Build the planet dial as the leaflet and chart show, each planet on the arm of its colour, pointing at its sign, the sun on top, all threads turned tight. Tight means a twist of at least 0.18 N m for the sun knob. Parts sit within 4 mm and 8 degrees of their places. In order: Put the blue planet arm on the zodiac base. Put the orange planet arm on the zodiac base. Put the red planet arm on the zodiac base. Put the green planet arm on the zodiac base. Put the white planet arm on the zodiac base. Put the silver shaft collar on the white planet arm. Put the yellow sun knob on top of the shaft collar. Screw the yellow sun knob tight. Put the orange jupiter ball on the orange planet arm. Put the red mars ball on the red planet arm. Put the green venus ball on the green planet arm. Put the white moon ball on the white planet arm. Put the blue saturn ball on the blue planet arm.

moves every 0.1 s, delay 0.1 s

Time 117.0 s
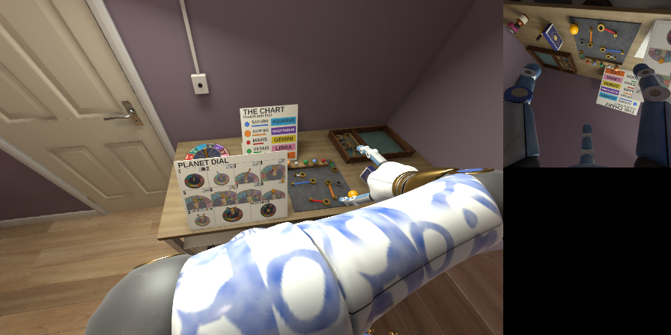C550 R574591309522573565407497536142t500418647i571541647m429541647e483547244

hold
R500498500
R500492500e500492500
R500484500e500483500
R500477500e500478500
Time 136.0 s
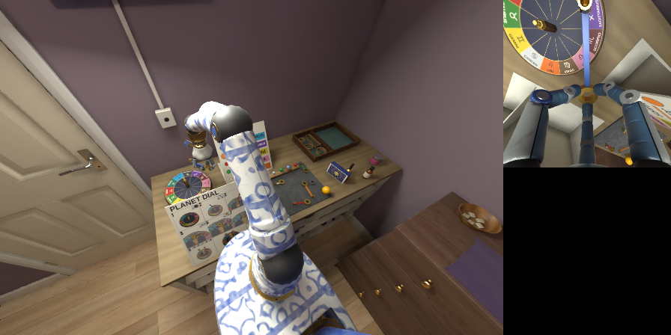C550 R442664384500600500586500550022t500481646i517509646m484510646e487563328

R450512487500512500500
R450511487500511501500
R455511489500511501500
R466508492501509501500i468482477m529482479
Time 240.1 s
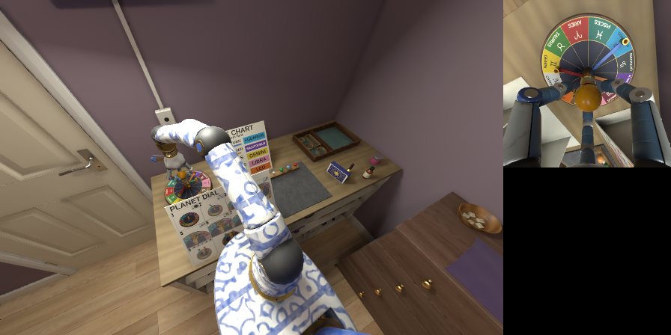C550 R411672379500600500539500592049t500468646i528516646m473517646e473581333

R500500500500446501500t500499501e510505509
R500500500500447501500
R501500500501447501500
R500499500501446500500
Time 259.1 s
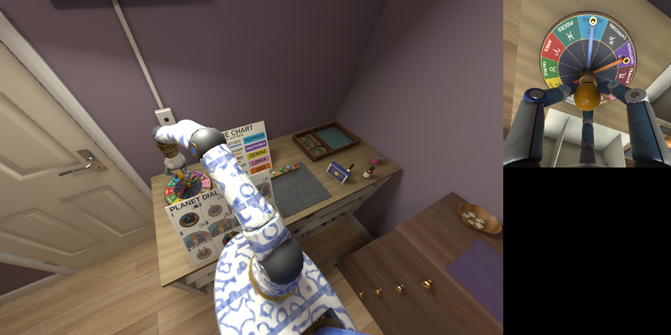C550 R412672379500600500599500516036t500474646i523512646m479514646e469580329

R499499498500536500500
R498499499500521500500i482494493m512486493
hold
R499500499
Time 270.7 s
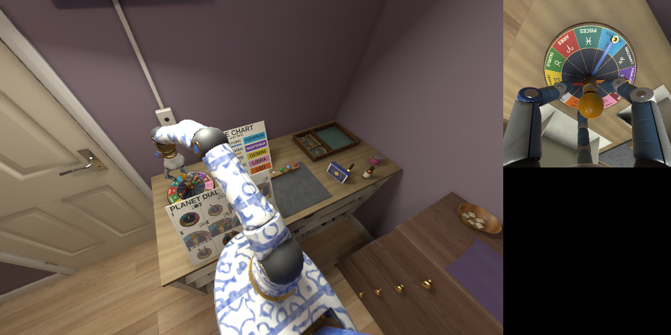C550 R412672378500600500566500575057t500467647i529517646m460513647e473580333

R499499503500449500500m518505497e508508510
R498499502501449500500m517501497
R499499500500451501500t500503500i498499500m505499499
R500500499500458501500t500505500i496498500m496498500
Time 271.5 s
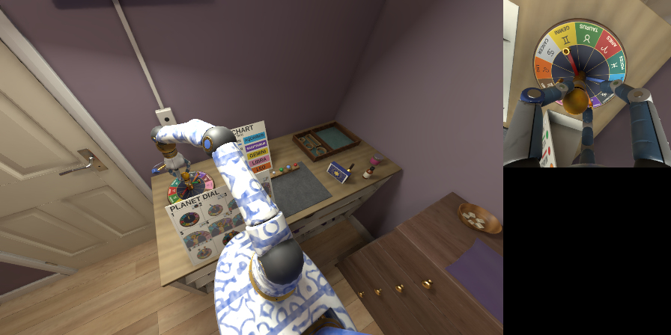C550 R411672378500600500460500592049t500469647i526515646m469519647e477584337

R502500501500503499500i496498500m499500500
R501500501500513499500t500501500i496498500
R501500501500525500500i496498500
R500499500500537500500i496498500
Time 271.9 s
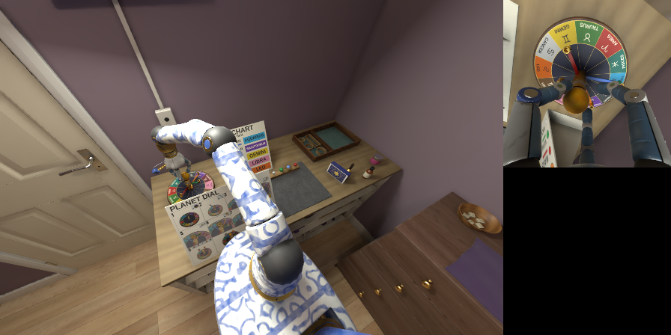C550 R412672379501600500466501594048t500466647i521512646m468519647e476584337

R500499500500546500500i496497500
R500500500500549500500i496497500e495497496
R500500499500550499500i496497500
R500500499499550499500i496498500m500497500
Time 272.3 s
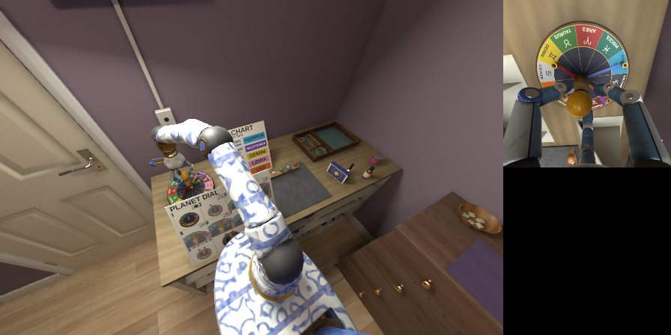C550 R412672379500600500526500596045t500467647i516510646m467522647e474582335

R499499498499550500500i496498500m500497500
R499499499500550500500i496498500m499496499
R498499499500550500500i496497500
R498500498500550500500t500504499i496498498m505493499
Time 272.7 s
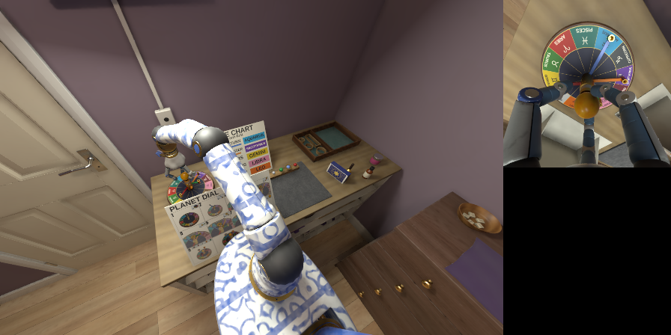C550 R412672379500600500589500546046t500467647i513507647m463525647e470580331

R500500499500548499500t500510497i488494493m514489497e494498494
R500500498500541499500t500516494i479490486m523486493
R500500498499533500500t500517493i474490482m525485490
R499499498500519500500t500511496i474493484
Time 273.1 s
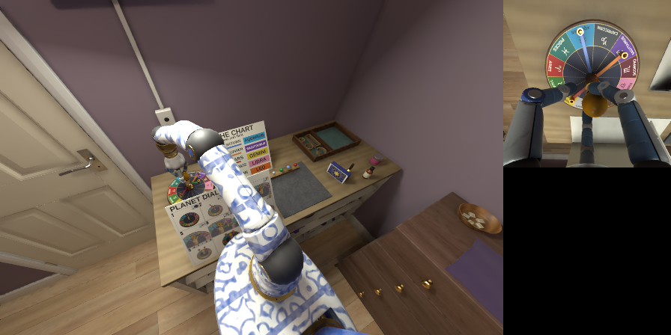C550 R412672379500600500599500489034t500477644i515501646m468518646e468580329

Rt500508498i477497488m521488491
Rt500502501i486502496m511497497
Rt500496503i493506501m501504502
Rt500493503i497508503m496508503
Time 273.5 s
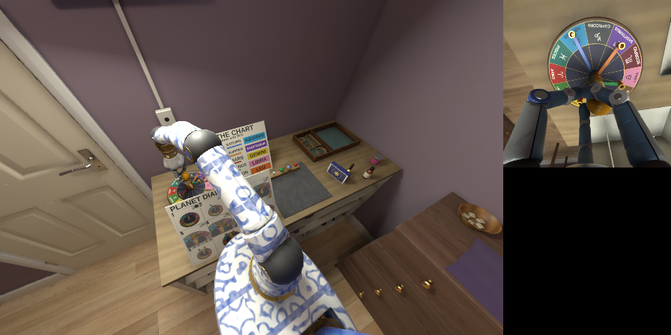C550 R411672379500600500596500472015t500485642i506494641m479507642e467579328

Rt500495503i496508503m497507503
Rt500501500i492504499m503503500
Rt500505498i491502497m508499498
Rt500500499i501507500m505501499
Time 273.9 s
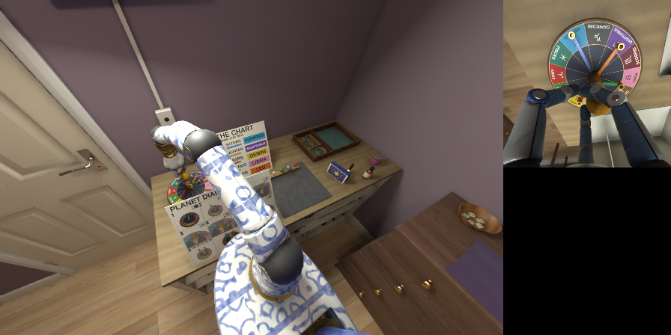C550 R411672379500600500596500472022t500479645i505494643m475511645e467579328

Rt500490502i516516504m499504501
Rt500486503i524521504m496506502
Ri525522504m495507502
Ri521522503
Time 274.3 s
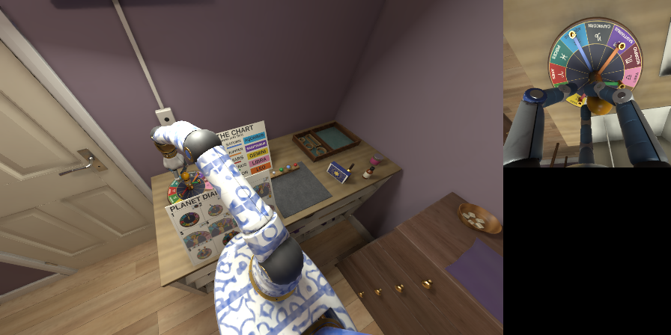C550 R411672379500600500596500472032t500472646i515499644m474513646e468579328

Rt500498500i513517500m499502500
Ri502505500
R501500500500496500500i496498500m500499500
R501500500500485500500i494495500
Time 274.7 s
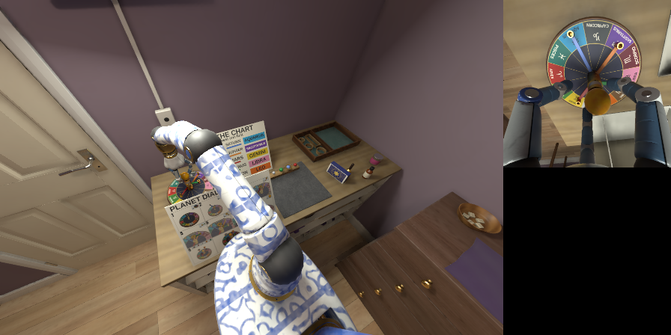C550 R412672379500600500596500472056t500467647i535522646m471517647e467579328

R500499500500473500500
R500500500500461500500
R501500500500454501500
R501499501500451501500m503503499
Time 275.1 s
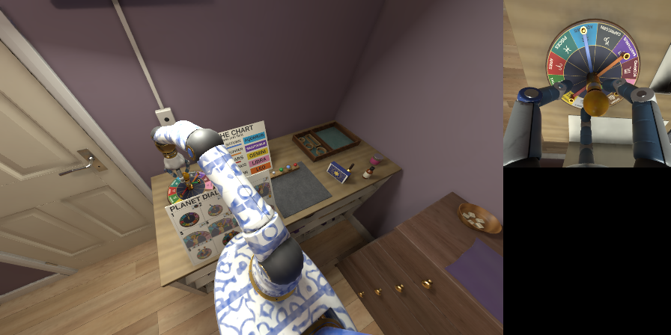C550 R412672379500600500600500508053t500467647i530517646m468515647e469580329

R501499502500450500500m505503499e510505510
R501499503501449500500m509505499
R502499504501449501500m512506499
R501499504501449501500m516506498
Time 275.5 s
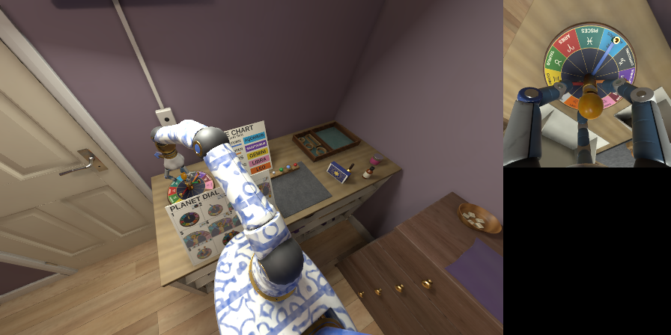C550 R412672378500600500563500578057t500467647i530517646m460513648e473581334

R499500503500449500500m518504497
R498500501500449500500m515500497
R499499500500452500500t500504500i497498500m502498499
R500500499500460501500t500505500i496498500m494498501
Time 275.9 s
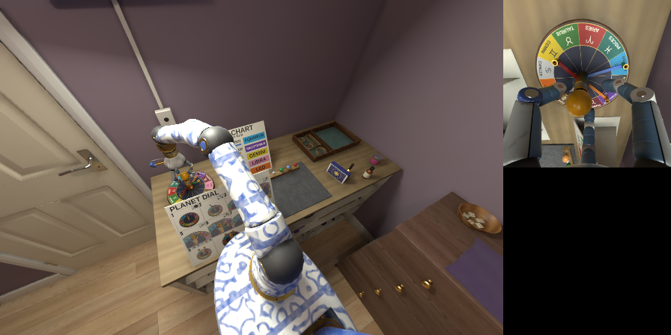C550 R412672379500600500494500600050t500467647i530517646m476520645e475583336

R500500500500471501500t500505500i496498500m492499501e506504506
R501500501500484500500t500500499i496498500
Rt500499499i496498500
Ri496498500
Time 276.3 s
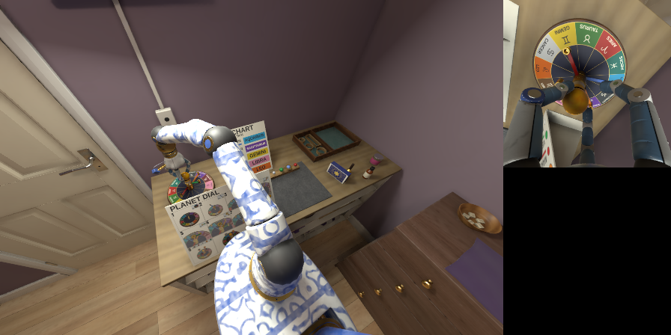C550 R411672378500600500459500591049t500468647i525514646m469519646e477584337

R502500501500504500500i496498500m499500500
R502500501500515500500t500501500i496498500
R501499501500528499500i496498500
R500499501500540499500i496497500
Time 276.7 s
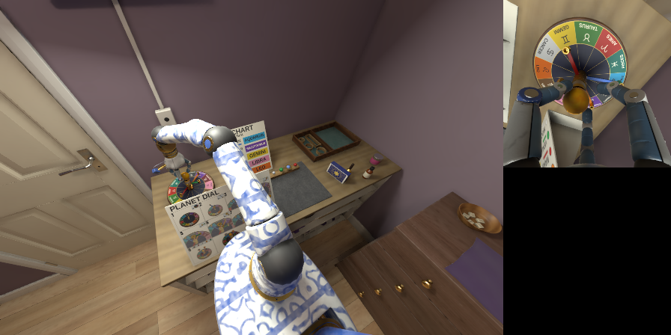C550 R412672379500600500467500594047t500466647i521512646m468519646e476583337

R500500500500547500500i496497500
R500500500500549500500i496497500
R500500499500549500500i496498500e495497495
R499500498500550500500i496498500m499498500
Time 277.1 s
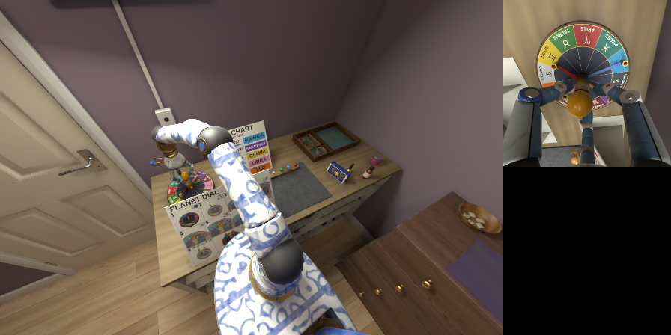C550 R412672379500600500538500592044t500467647i516509647m467522647e473581334

R499499498499550500500i496498500m499497500
R499499498499550500500i496498500m499496500
R498500499500550499500i496497500m499496500
R499500499500550499500t500504499i495497497m505494499
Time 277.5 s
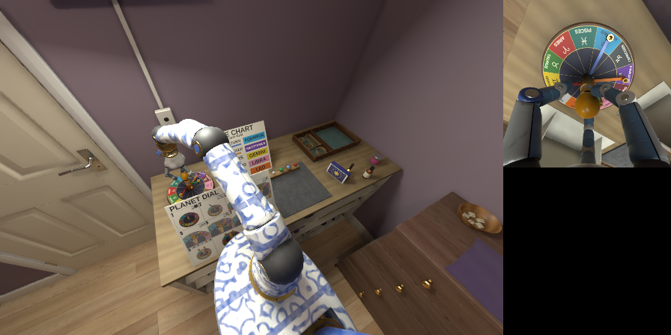C550 R412672379500600500590500543046t500467647i514507647m463524647e470580330

R500500499500547499500t500511497i486494492m515490496
R500500498499540500500t500517494i478490485m523486492e496498496
R500499498500530500500t500516493i474491483m524486491
R500499498500516500500t500512495i473492484m523486491
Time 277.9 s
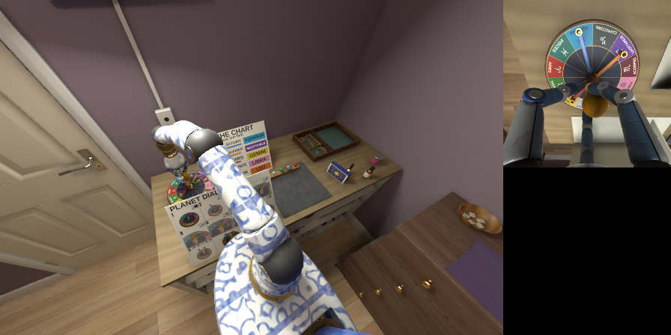C550 R412672379500600500599500486032t500478644i514500646m469518646e468580329

Rt500507498i478498490
Rt500501501i487503497m509498498
Rt500495504i494507502m498506502
Rt500492504i498509503m495508503
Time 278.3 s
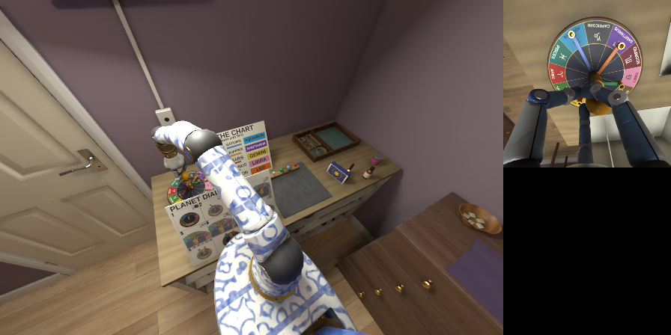C550 R411672379500600500596500472017t500483642i506494642m477508643e468579328

Rt500494502
Rt500502499i492505498m505502499
Rt500507497i491499495m510497497
Rt500502499i500504499m507498498
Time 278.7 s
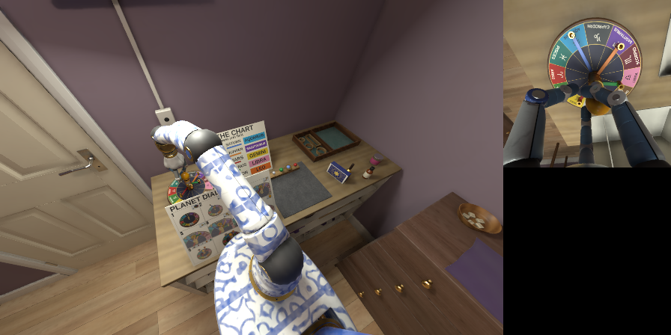C550 R411672379500600500596500472025t500478645i506494643m473514645e468579328

Rt500491502i516513504m501502501
Rt500486503i525519505m497504502
R502500500t500488502i526521505m496505502
Ri521520503
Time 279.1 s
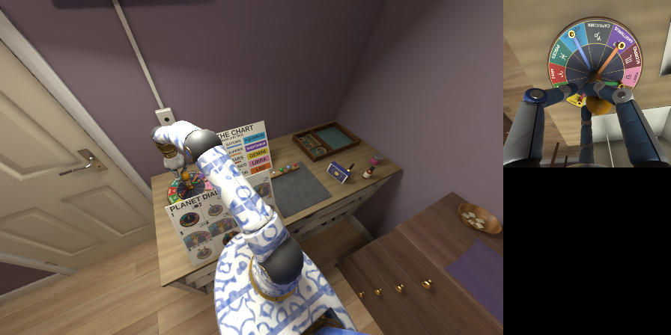C550 R411672379500600500596500472033t500473646i516498644m474514646e468579328

Ri509516500
Ri499506500m500500499
R500500500500497500500i495500500
R500500500500487500500i495497500
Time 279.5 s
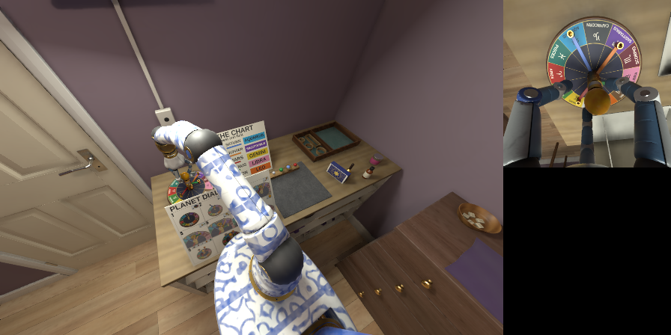C550 R412672379500600500596500473054t500467647i533520646m471517647e468579328

R500500500500474500500
R501499500500462500500
R501499500500454500500m501501500
R501499501501450501500e509502509
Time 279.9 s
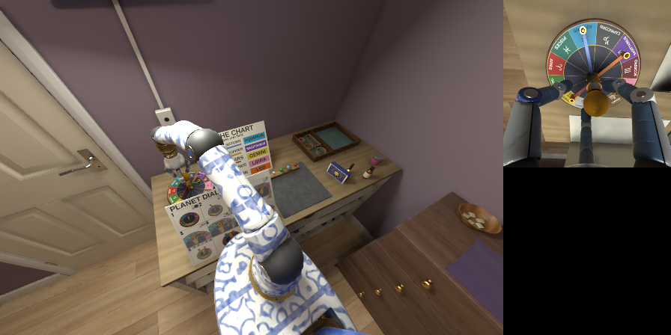C550 R412672378500600500599500515053t500467647i529517646m467515646e469580330

R501500502501450501500m505502500
R502500503500450500500m509504500
R501500503500449500500m512506500
R500499504500449501500m515506499
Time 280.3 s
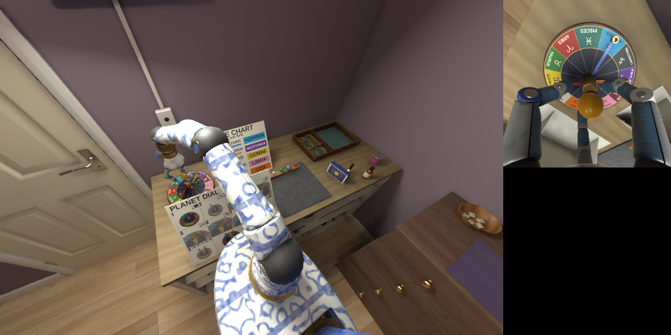C550 R412672378501600499564500577057t500466647i529517646m460513648e472581333

R499499503500449501500m518505498e509505509
R498499501501449501500m517501497
R499500500501452501500t500503500i498498500m505498498
R500500499500459500500t500505500i496497500m496498500
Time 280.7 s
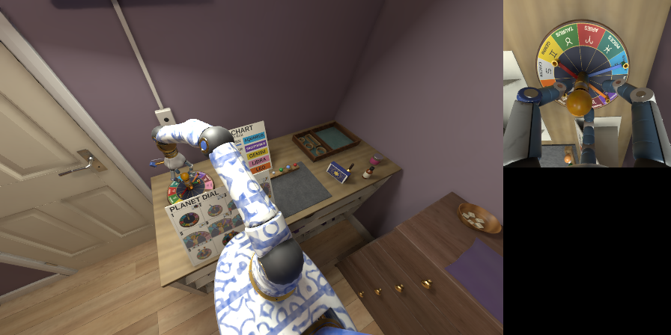C550 R412672379500600500505500600051t500466647i529517646m474520647e475582335

R501500500500469500500
R500500501500483500500t500499500i496498500m495499500
Ri496498500
Ri496498500
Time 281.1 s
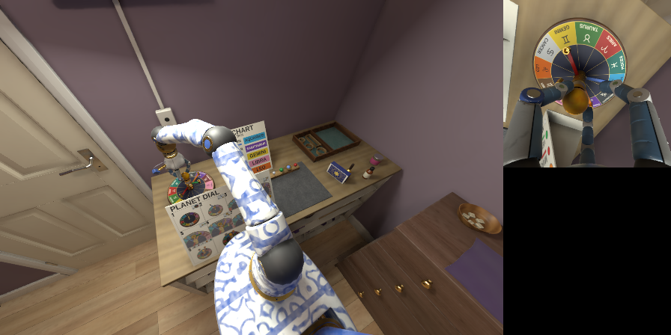C550 R411672379500600500459500591048t500467647i525514646m470518646e476584337

R502499501500503500500i496498500m499500500
R502499500500513500500i496498500
R502500501500526500500i496497500
R500500500500539499500i496497500e496499496
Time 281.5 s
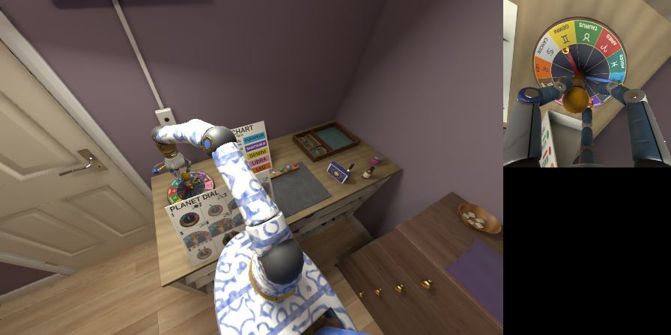C550 R412672379500600500471500596046t500466647i520512646m469518646e476583336

R499500500500546499500i496497500
R500500500500549500500i496498500
R500499499499550500500i496498500m499499500
R500499498499550500500i496498500
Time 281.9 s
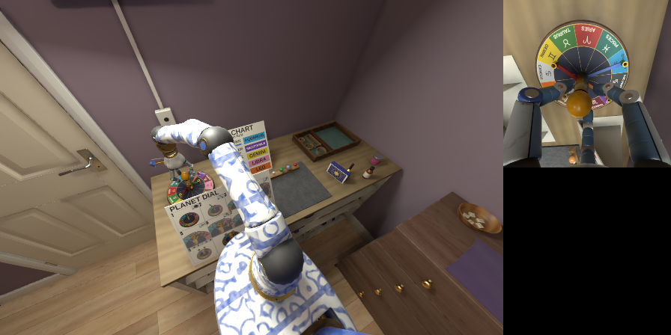C550 R412672379500600500528500596044t500467647i516509647m469521647e474582334

R499500498500550500500i496498500m499496500
R499500498500550500500i496497500m499496500
R498499498500550500500i495497500m499496500e494497494
R498500499499550499500t500504499i495498497m504493498
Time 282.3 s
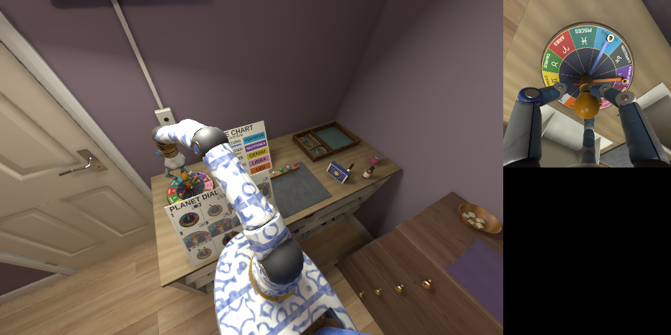C550 R412672379500600500590500545045t500467647i513506648m463525647e470580331

R499500499499548499500t500510497i487494492m514489496
R500500498500541500500t500517494i478490485m523486492
R500499497500531500500t500517493i474490483m525485491
R500499498500517500500t500510496
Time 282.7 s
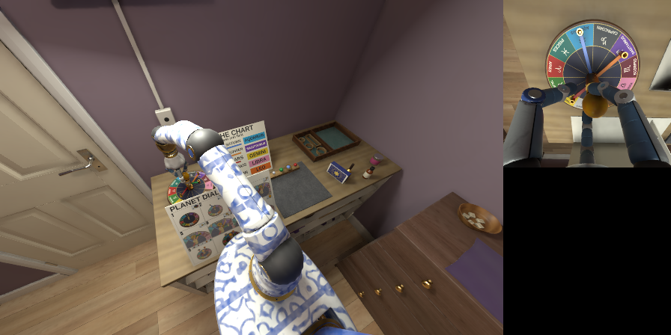C551 R412672379500600500599500488033t500477644i514501646m468518646e468580329

R500499499500506500500t500507498i476497488m521488492
Rt500501501i485502496m510497497
Rt500495503i493506501m500505501
Rt500493504i496508503m497507503
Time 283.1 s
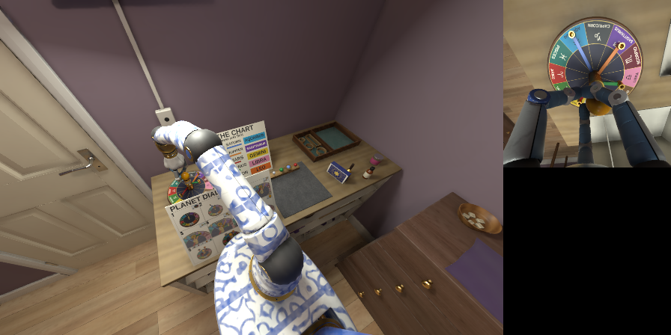C550 R411672379500600500596500472017t500484642i506494642m478508643e468579328

Rt500495503i495508502
Rt500502500i490504498m505502500
Rt500512495i482499490m516495494
Rt500511495i485498491m515495494
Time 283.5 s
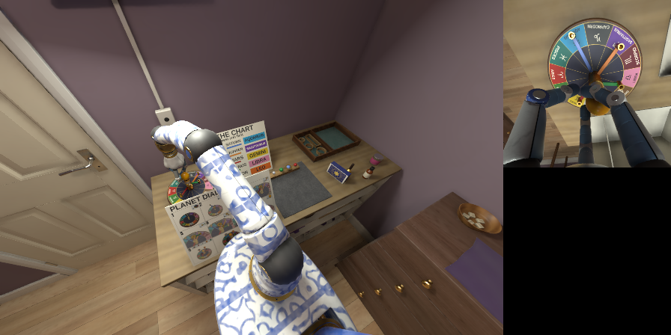C550 R411672379500600500596500472021t500480645i505494644m474511645e468579328

Rt500499500i500507499m508499498
Rt500488502i518518504m499504501
Rt500484503i526522504m495507502
R503500500t500487502i527524505m494507502
